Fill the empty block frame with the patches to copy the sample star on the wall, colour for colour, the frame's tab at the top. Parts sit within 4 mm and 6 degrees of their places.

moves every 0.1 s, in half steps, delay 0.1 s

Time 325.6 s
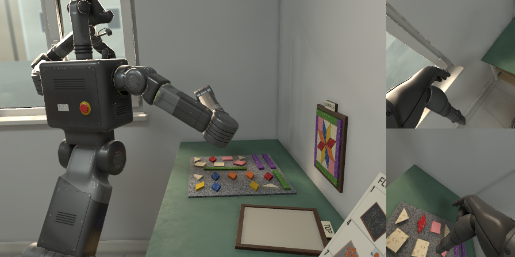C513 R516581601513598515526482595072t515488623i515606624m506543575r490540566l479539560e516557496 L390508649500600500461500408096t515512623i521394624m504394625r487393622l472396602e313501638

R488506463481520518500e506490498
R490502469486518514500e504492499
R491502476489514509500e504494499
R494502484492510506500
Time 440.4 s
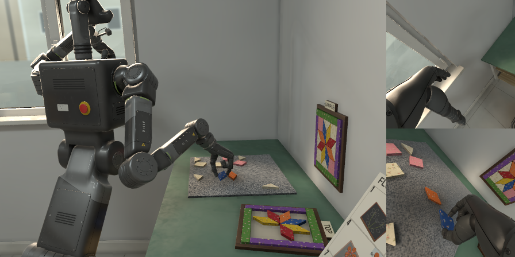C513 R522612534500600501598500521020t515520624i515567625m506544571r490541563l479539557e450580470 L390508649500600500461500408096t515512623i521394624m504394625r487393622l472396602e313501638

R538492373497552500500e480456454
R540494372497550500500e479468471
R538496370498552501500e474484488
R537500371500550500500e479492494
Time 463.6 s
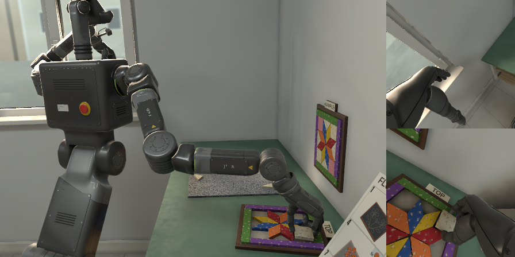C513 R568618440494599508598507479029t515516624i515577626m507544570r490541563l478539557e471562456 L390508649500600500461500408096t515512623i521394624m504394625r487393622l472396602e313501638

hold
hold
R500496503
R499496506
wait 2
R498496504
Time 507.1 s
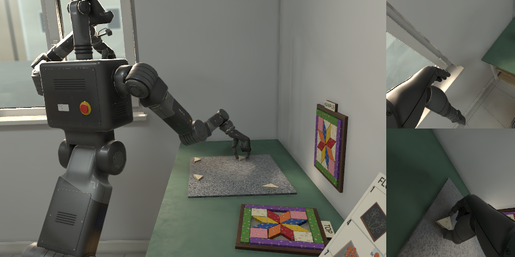C513 R553622615499595469600500498020t515522625i515569625m507544574r490540566l478539559e493575559 L390509649500600500461500408096t515512623i521394624m504394625r487393622l472396602e313501638

Rt500502499i500498499m500500499r500500499
Rm500500498r500500498l501500499
Rt500503500i500496500m500500497l501500498
Rr500501498
hold
R499490498r500501499
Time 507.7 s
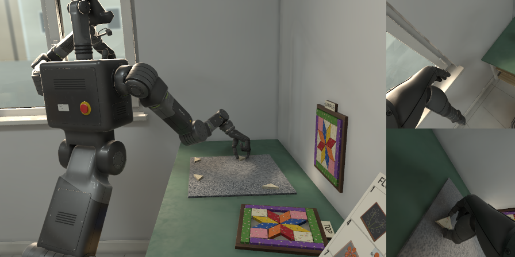C513 R553622615499595469600500498019t515522625i515569625m507544571r490540564l479539557e493575559 L390509649500600500461500408096t515512623i521394624m504394625r487393622l472396602e313501638

R501480494l500500499
R501468476500494500500
R499464449498488501500
R498466403499478498500e520538385
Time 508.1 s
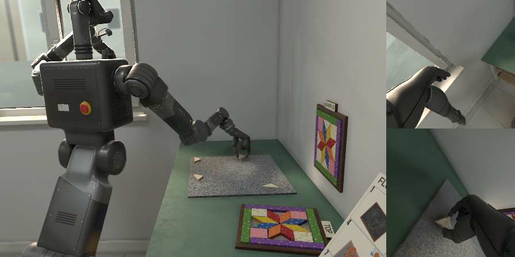C513 R553619613500595469600500499019t515522625i515569626m507544571r490541563l479539557e493576557 L390509650500600500461500408096t515512623i521394624m504394625r487393622l472396602e313501638

R499472366499472498500
R497478342499466498500
R496482338497464500500
R496486340497464500500
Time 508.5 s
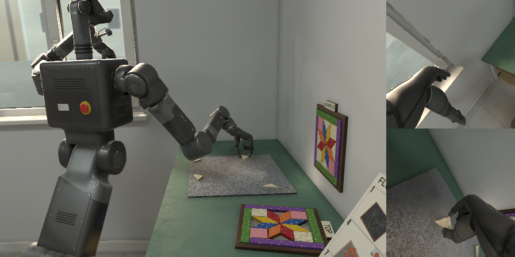C513 R553614591506595469599499516019t515522625i515569626m507544571r490541563l479539556e496583530 L390509649500600500461500408096t515512623i521394624m504394625r487393622l472396602e313501638

R496488340499464498500
R496490340499464498500
R496492343497464497500
R497494342497464497500
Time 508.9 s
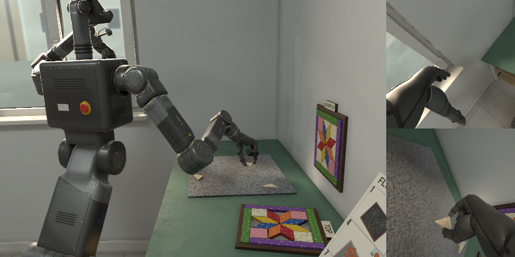C513 R553611560515595471592498540019t515522625i515569626m507544571r490541563l479539556e493579492 L390509649500600500461500408096t515512623i521394624m504394625r487393622l472396602e313501638

R496494340497464497500
R496496340499466498500
R496498340499466498500e396420389
R497500339499464498500e390436417
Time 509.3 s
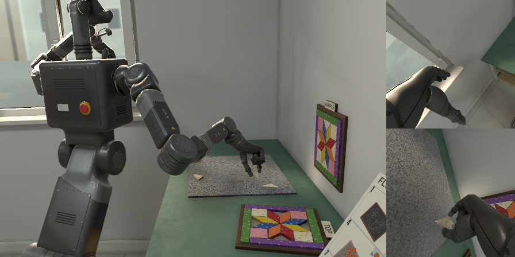C513 R552610530523594475579497561019t515522625i515569626m507544571r490541563l479539556e479565462 L390508649500600500461500408096t515512623i521394624m504394625r487393622l472396602e313501638

R499500341499464496500e397444440
R499500354499468496500e419446455
R499500366500470497500e443452469
R498504372499472498500e455480486
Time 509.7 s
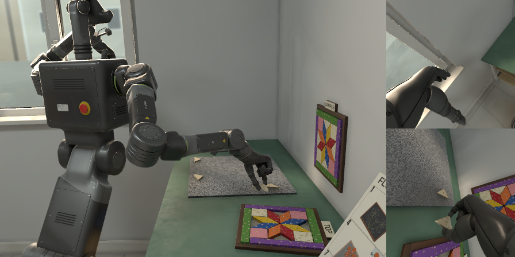C513 R552610499530593481563496578019t515522625i515569626m507544571r490541563l479539556e460553448 L390508649500600500461500408096t515512623i521394624m504394625r487393622l472396602e313501638

R500504373500472497500e458518506
R498506372500470497500e472554526
R499508364500466497500e496572539
R498512359500464497500e529562538
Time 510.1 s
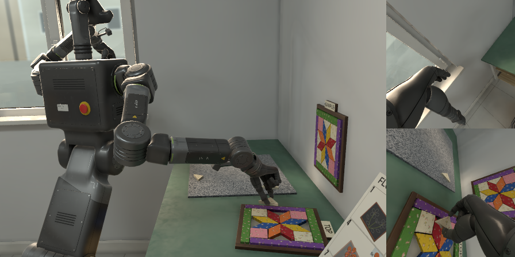C513 R552612471535593488545494589019t515522625i515569626m507544571r490541563l479539556e452558450 L390508649500600500461500408096t515512623i521394624m504394625r487393622l472396602e313501638

R497518373502468499500e550530523
R497518399500474500500
R499518426499482498500
R499516449497486500500
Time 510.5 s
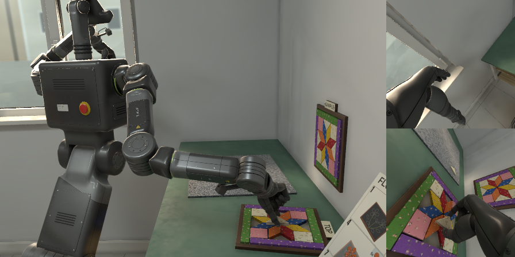C513 R552615449538592496528492596019t515522625i515569626m507544571r490541563l479539556e459561453 L390508649500600500461500408096t515512623i521394624m504394625r487393622l472396602e313501638

R500514472
R500512487
hold
hold
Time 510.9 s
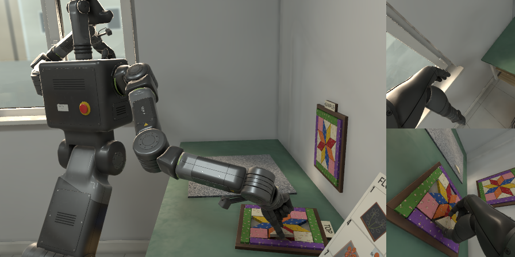C513 R552618442539592498522493597019t515522625i515569626m507544571r490541563l479539556e466560453 L390508649500600500461500408096t515512623i521394624m504394625r487393622l472396602e313501638

hold
R498498501
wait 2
R500498503500498500500
hold
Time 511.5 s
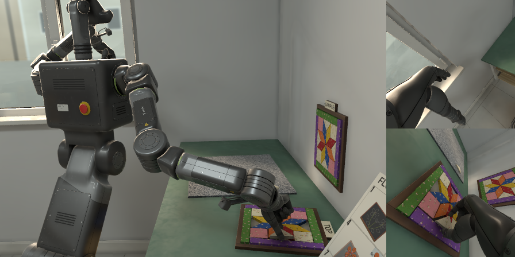C513 R552619441538592498522493597019t515522625i515569626m507544571r490541563l479539556e466560453 L390508649500600500461500408096t515512623i521394624m504394625r487393622l472396602e313501638

R500498503
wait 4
R499498506
hold
hold
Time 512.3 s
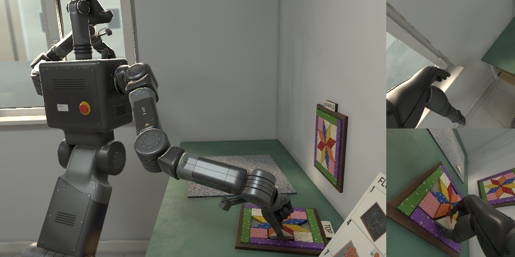C513 R552619442538592498521493597019t515522625i515569626m507544571r490541563l479539556e466560453 L390508649500600500461500408096t515512623i521394624m504394625r487393622l472396602e313501638

hold
R498496504500498500500
R499498506500496500500
R499500506
R499502506
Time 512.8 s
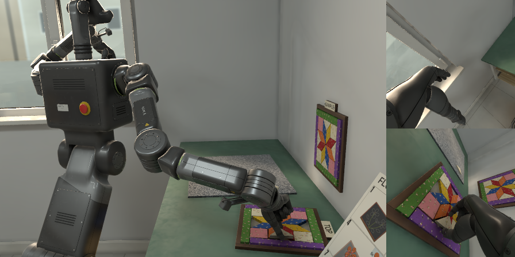C513 R552619442538592499520493598019t515522625i515569626m507544571r490541563l479539556e467560454 L390508649500600500461500408096t515512623i521394624m504394625r487393622l472396602e313501638

hold
hold
R498500501497500503500
R500500503495500507500
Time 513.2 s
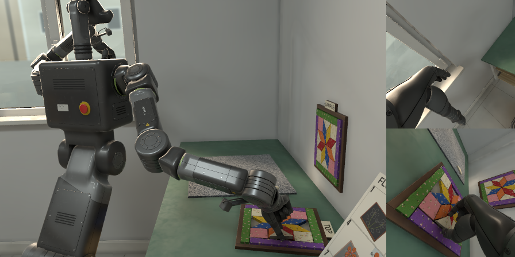C513 R552619443538592499520493598019t515522625i515569626m507544571r490541563l479539556e467560454 L390508649500600500461500408096t515512623i521394624m504394625r487393622l472396602e313501638

R503500503492500512500
R504500505491500515500
hold
hold
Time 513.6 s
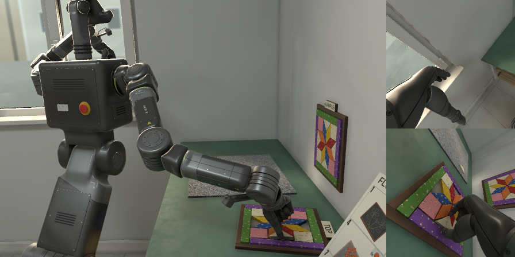C513 R552620443532595495520499598019t515523625i515569626m507544571r490541563l479539556e469558453 L390508649500600500461500408096t515512623i521394624m504394625r487393622l472396602e313501638

hold
R500500503i500498499
Rt500501500i500499500
Rt500499500i500501500
Rt500498500i500502500
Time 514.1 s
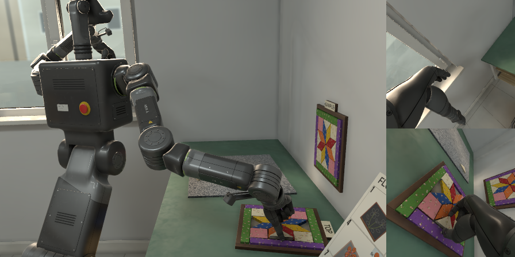C513 R552620443531595494520500598019t514522625i515569626m507544571r490541563l479539556e469558453 L390508649500600500461500408096t515512623i521394624m504394625r487393622l472396602e313501638

R500496503t500497500i500502500
R500488503t500497500i500503500
R496472511498496501500t500494500i500506500m500500501l500500501e492500496
R489460524500488503500t501493500i500509500m500500502r500500502l500500502e487500497
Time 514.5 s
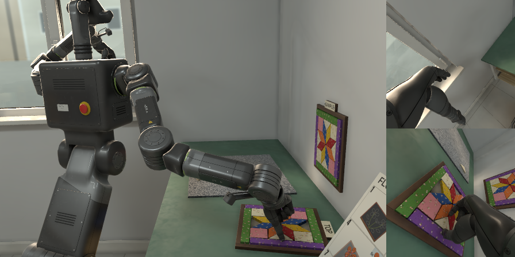C513 R552619443530595494520500598023t514519625i515572626m507544571r490541563l479539556e468558453 L390508649500600500461500408096t515512623i521394624m504394625r487393622l472396602e313501638

R471458560501470504500m500500503e481510502
R457464592501452507500l500500502e481520508
R447472616499440508500t500499500r500499501e484520508
R444478621499438511500
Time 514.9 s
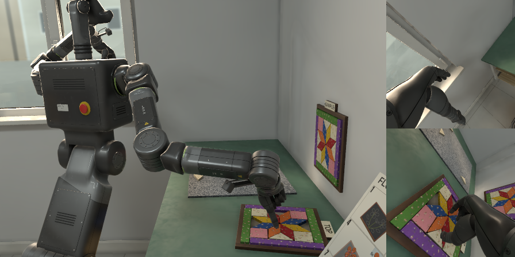C513 R546612455528596500497500600033t515513625i515580626m507544574r490541565l479539559e465561453 L390508649500600500461500408096t515512623i521394624m504394625r487393622l472396602e313501638

R446484620499438511500r500499501
R446488620498438510500
R444492621498438510500
R444492621498438510500
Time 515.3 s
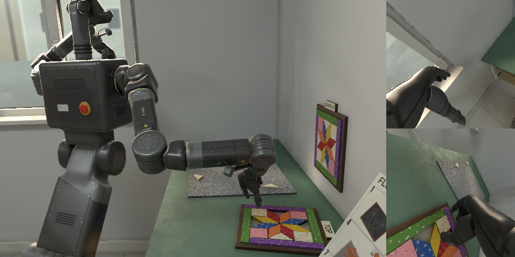C513 R537610476521597507462501593034t515513625i515580625m507544574r491540566l479539559e464561454 L390508649500600500461500408096t515512623i521394624m504394625r487393622l472396602e313501638

R445494622495438509500
R447494624494438508500e546488506
R447498624494438508500e557486510
R445500622494438508500
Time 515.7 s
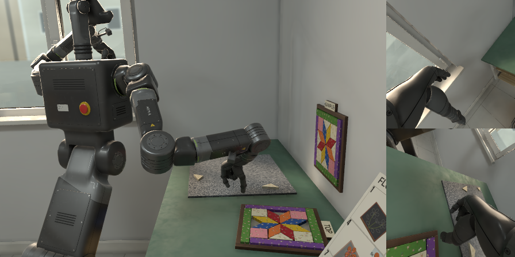C513 R526609499512599510428502570034t515513625i515580625m507544574r491540566l479539559e469561455 L390508649500600500461500408096t515512623i521394624m504394625r487393622l472396602e313501638

R445502625494438508500
R445502625494438505500
R445504625493438504500e610478552
R444506624493438504500e623466565
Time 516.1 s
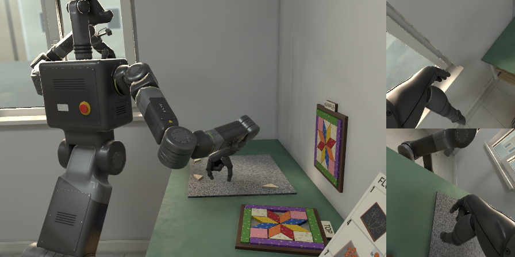C513 R515609522504600508406501535034t515513625i515580625m507544574r491540566l479539559e484560461 L390508649500600500461500408096t515512623i521394624m504394625r487393622l472396602e313501638

R446510617493442504500
R449512609494446502500
R456514598494452499500
R462516583494458499500
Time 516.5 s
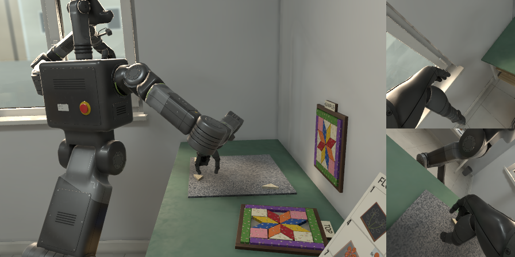C513 R503612546500600503400500492034t515513625i515580625m507544574r491540566l479539559e510555481 L390508649500600500461500408096t515512623i521394624m504394625r487393622l472396602e313501638

R471518565496468501500
R478518549497476500500
R486516530500486500500e506520542
R493514516500492500500e504508520
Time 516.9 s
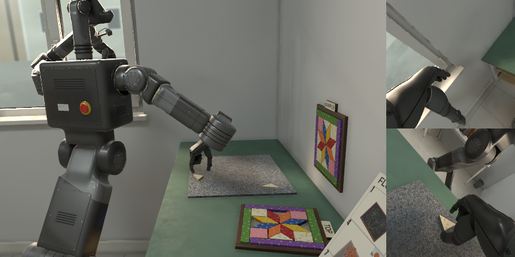C513 R499615557500600500404500473034t515513625i515580625m507544574r491540566l479539559e513560493 L390509649500600500461500408096t515512623i521394624m504394625r487393622l472396602e313501638

R497510505
hold
hold
hold
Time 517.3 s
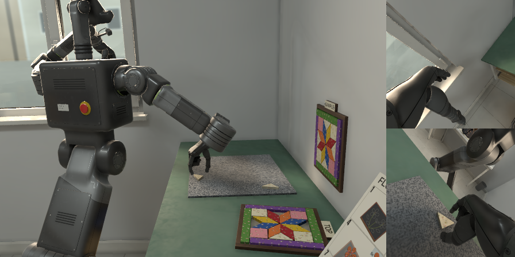C513 R498617559500600499405500470034t515513625i515580625m507544574r491540566l479539559e514561496 L390508649500600500461500408096t515512623i521394624m504394625r487393622l472396602e313501638

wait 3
R500500500
hold
R499500498
hold
hold
R500500500i500499500
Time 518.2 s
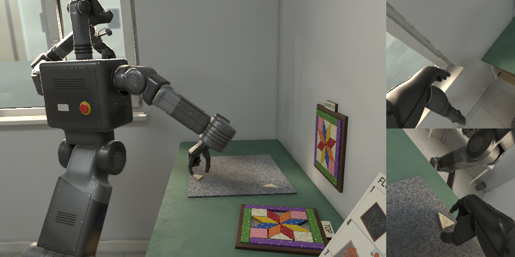C513 R498618559500600500405500470034t515513625i515580625m507544574r491540566l479539559e514561496 L390508649500600500461500408096t515512623i521394624m504394625r487393622l472396602e313501638

R500506500t500505500i500495500
R499514498
R499518498t500505500i500495500
R499518498t500505500i500495500
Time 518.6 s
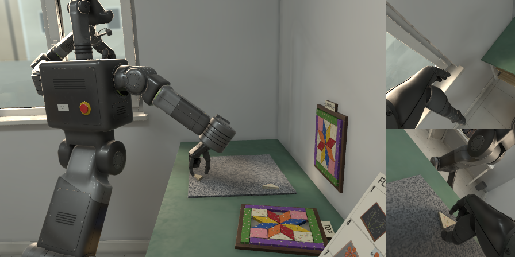C513 R498620559500600499405500470028t515517625i515576626m507544574r491540566l479539559e513562496 L390508649500600500461500408096t515512623i521394624m504394625r487393622l472396602e313501638

R498512501502500499500t500505500i500495500
Rt500505500i500495500
Rt500505500i500494500
Rt500506500i500494500
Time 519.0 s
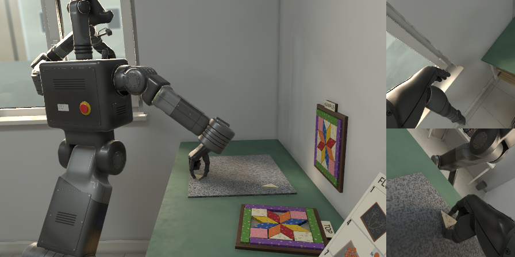C513 R498622559500600500405500470020t515522625i515570626m507544574r491540566l479539559e513563496 L390508649500600500461500408096t515512623i521394624m504394625r487393622l472396602e313501638

Rt500503499i500498499
Rt500504499i500497499m500500499r500501499l500500499
Rm500500498r500501498l500500498
Rm500500497
Rr499500498
R499498498
R499490498
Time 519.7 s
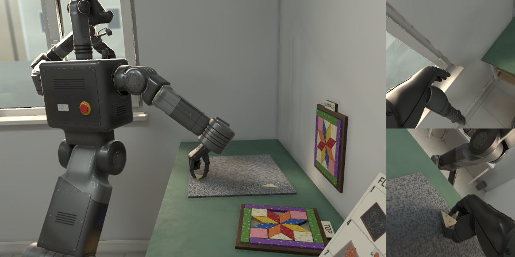C513 R498622559501600500405501470018t515523625i515569625m507544571r490541564l478539557e513563496 L390508649500600500461500408096t515512623i521394624m504394625r487393622l472396602e313501638

R500480497500502500500
R510468487500510500500
R521462472501520502500
R535466451503536500500
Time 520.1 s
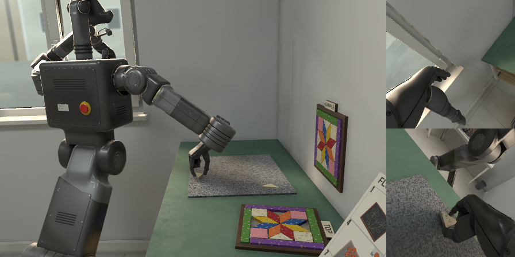C513 R498619558501600500404501472018t515523625i515569625m507544571r490540563l478539557e514560494 L390509649500600500461500408096t515512623i521394624m504394625r487393622l472396602e313501638

R546472436502546499500e487440412
R554478424502554499500e461460402
R561482416502560499500e436488403
R566486410500566497500
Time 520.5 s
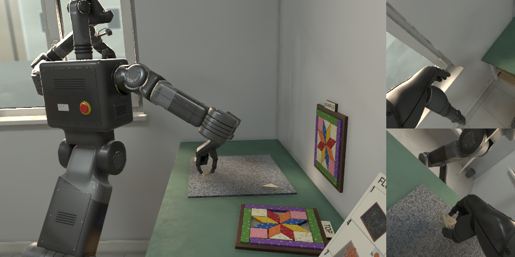C513 R507613547501600502400501500018t515523625i515569625m507544571r490540563l478539557e511550478 L390508649500600500461500408096t515512623i521394624m504394625r487393622l472396602e313501638

R568488406499566496500
R568490406499566496500
R569492407499566496500e419526455
R567494409499566496500e423534470
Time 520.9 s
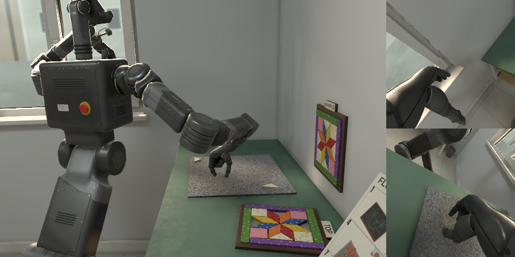C513 R520611529503600502409502542018t515523625i515569625m507544571r490540563l478539557e496551463 L390508649500600500461500408096t515512623i521394624m504394625r487393622l472396602e313501638

R567498409499566496500
R566500410499568496500
R569502410497568497500
R567502411497566497500e467528501
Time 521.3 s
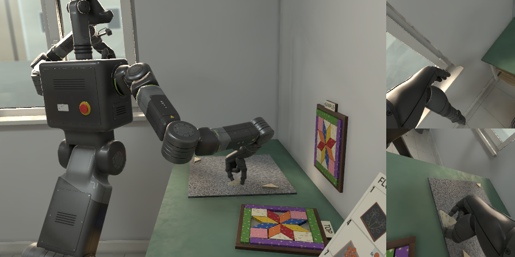C513 R533610511506600500437504578018t515523625i515569625m507544571r490540563l478539557e483556457 L390508649500600500461500408096t515512623i521394624m504394625r487393622l472396602e313501638

R568504413497566497500e475530507
R565510413497566497500
R568512413496566495500
R562516421496560495500
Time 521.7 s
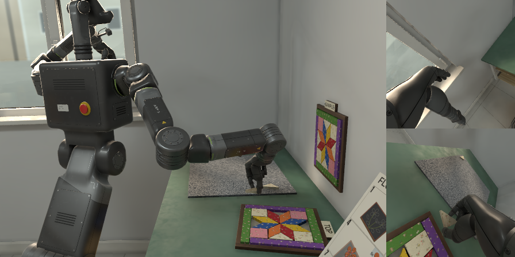C513 R548611490507600496483505598018t515523625i515569625m507544571r490540563l478539557e478560458 L390508649500600500461500408096t515512623i521394624m504394625r487393622l472396602e313501638

R552518434497552497500
R539520450496540498500
R529522466497528500500
R518520480499518498500
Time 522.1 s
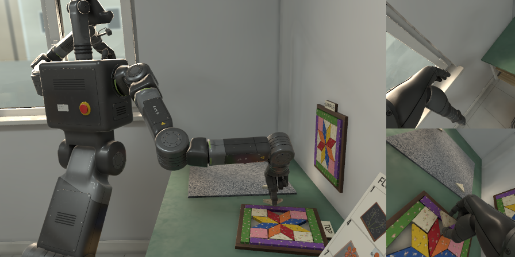C513 R557614478506600493513507599018t515523625i515569625m507544571r490540563l478539557e479561458 L390508649500600500461500408096t515512623i521394624m504394625r487393622l472396602e313501638

R509518492499510498500
R503512497
hold
hold
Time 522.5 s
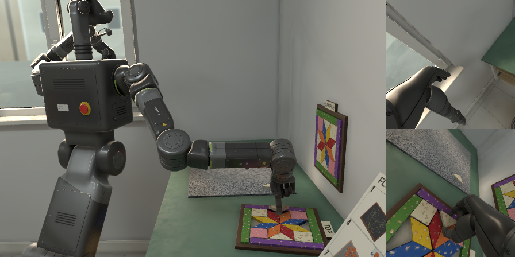C513 R560618475506599491522507597018t515523625i515569625m507544571r490540563l478539557e480562459 L390508649500600500461500408096t515512623i521394624m504394625r487393622l472396602e313501638

hold
hold
hold
R498496504
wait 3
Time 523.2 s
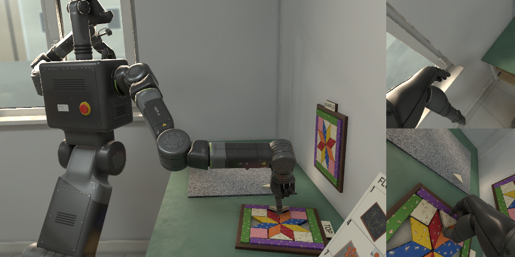C513 R560618475506599491522507597018t515523625i515569625m507544571r490540563l478539557e480562459 L390508649500600500461500408096t515512623i521394624m504394625r487393622l472396602e313501638

R498498504
R498500507t499503499i501496499r500500499l501500499
R498504507
R498506504
R498504504
R497502505
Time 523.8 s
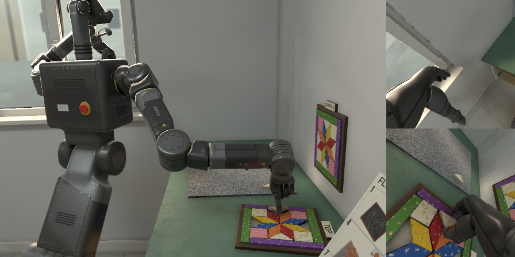C513 R560619476506599491522507597018t514523624i515569625m507544571r490540562l479539556e479562460 L390508649500600500461500408096t515512623i521394624m504394625r487393622l472396602e313501638

R498500504504500502500
R500500500508500504500
R502500499512500508500
R502500499513500510500
